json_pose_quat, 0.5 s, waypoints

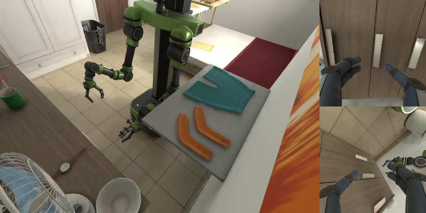R 557 -133 634, 12 70 -71, -79 50 35, 66, tips 0 -42 145, 12 41 147, -12 41 147. L 615 222 544, 100 0 -9, -9 0 -100, 53, tips 0 36 145, 12 -34 146, -12 -34 146. Base. Camera 922 741 1487, -55 -41 -73, -65 75 7
{"right": {"position": [0.557, -0.133, 0.634], "rotation": [0.220, -0.390, 0.837, 0.313], "gripper": 0.066, "thumb": [0.000, -0.042, 0.145], "index": [0.012, 0.041, 0.147], "middle": [-0.012, 0.041, 0.147]}, "left": {"position": [0.615, 0.222, 0.544], "rotation": [0.478, -0.521, 0.523, -0.476], "gripper": 0.053, "thumb": [0.000, 0.036, 0.145], "index": [0.012, -0.034, 0.146], "middle": [-0.012, -0.034, 0.146]}, "base": [0.000, 0.000, 0.000]}

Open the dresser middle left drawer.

{"right": {"position": [0.557, -0.133, 0.633]}, "left": {"position": [0.675, 0.230, 0.510], "rotation": [0.515, -0.489, 0.485, -0.511], "gripper": 0.039, "thumb": [0.000, 0.028, 0.145], "index": [0.012, -0.026, 0.147], "middle": [-0.012, -0.026, 0.147]}}
